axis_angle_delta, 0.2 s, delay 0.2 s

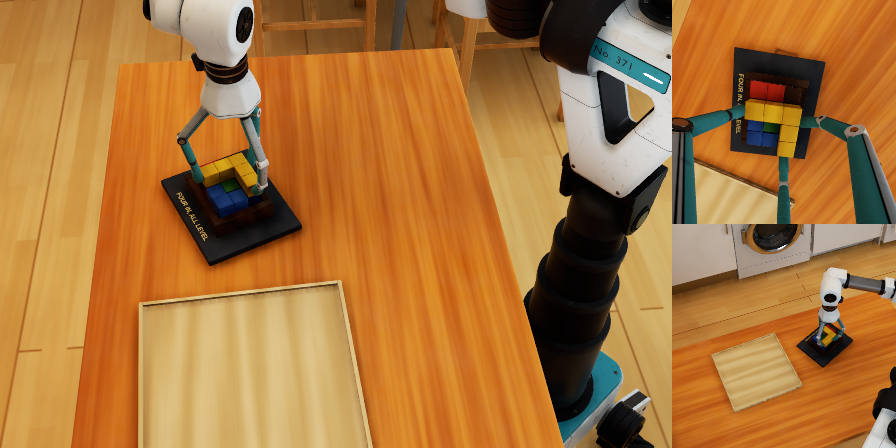R 413 -411 83, -3 -1 -100, -80 60 2, 76, tips 0 -64 199, 24 15 201, -36 20 200. Base. Camera 982 382 1050, -46 -47 -75, -72 70 0

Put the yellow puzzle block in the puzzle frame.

position: -0.1 -0.1 -0.2; gripper: 6.1; thumb: 0.0 1.1 0.1; index: -1.1 -1.2 -0.4; middle: 0.7 -0.3 -0.1
base: 0.0 0.0 0.0
